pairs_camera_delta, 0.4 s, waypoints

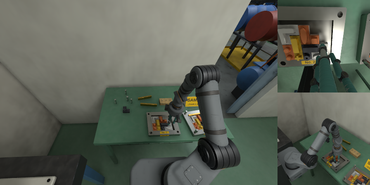R 253 229 883, 0 70 71, 71 -50 49, 34. Base. Camera 1696, 0 -70 -72

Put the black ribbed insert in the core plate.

position x=-142 y=-48 z=+29 rotation rx=+0.0 ry=-16.2 rz=-16.2 grip=+3 | base forward=+0 left=+0 turn_left=+0.0
